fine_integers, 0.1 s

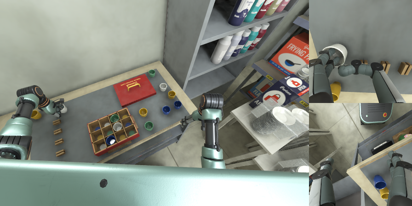R 401 -215 972, 0 0 -100, 0 100 0, 126, tips 0 -75 146, 12 74 147, -12 74 147. L 448 606 915, 0 0 -100, -86 -50 0, 21, tips 0 -26 99, 12 -68 146, -12 -59 147. Base. Camera 122 5 1639, 52 2 -85, 4 -100 0
40139,-21531,97157,-2,-31397,2,12610,0,-7492,14557,1151,7366,14673,-1151,7366,14673,44773,60562,91530,-27221,15675,-63,2056,0,-2578,9924,1152,-6759,14600,-1151,-5928,14699,0,0,0

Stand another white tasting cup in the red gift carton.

40133,-21530,97163,-2,-31392,-9,12610,0,-7487,14559,1151,7361,14675,-1152,7361,14675,44755,60556,91523,-27228,15673,-60,1966,0,-2620,10025,1151,-6775,14606,-1151,-5949,14713,-6,2,-2
